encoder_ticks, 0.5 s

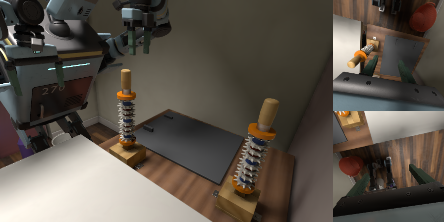R joints 147 45 -74 138 -54 98 -82, 291 -164 1007, 0 0 -100, 0 -100 0, 110. L joints 153 22 -81 86 -62 110 -111, 469 88 1121, 0 0 -100, 4 100 0, 56. Torso joints 312. Base. Camera 903 -399 1208, -48 76 -43, 83 56 7
3720,2557,1206,3621,1432,3161,1120,110,3793,2298,1123,3029,1346,3301,788,56,312,0,0,2048

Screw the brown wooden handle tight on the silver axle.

done
